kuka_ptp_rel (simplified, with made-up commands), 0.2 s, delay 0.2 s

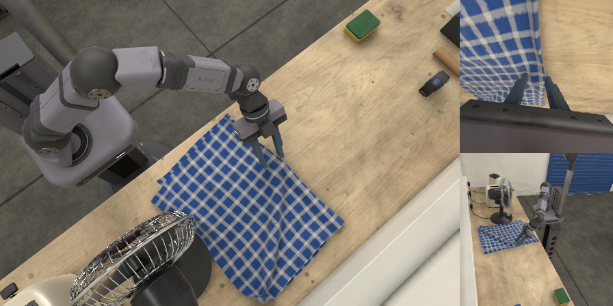R joints -62 37 84 -39 53 91, 436 411 34, 54 -5 -84, 11 99 1, 45. Torso joints 755. Camera 536 183 926, -20 16 -97, 63 78 0

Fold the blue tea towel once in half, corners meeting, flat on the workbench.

PTP_REL {A1 0.01, A2 0.33, A3 -0.22, A4 -0.04, A5 -0.07, A6 0.06}
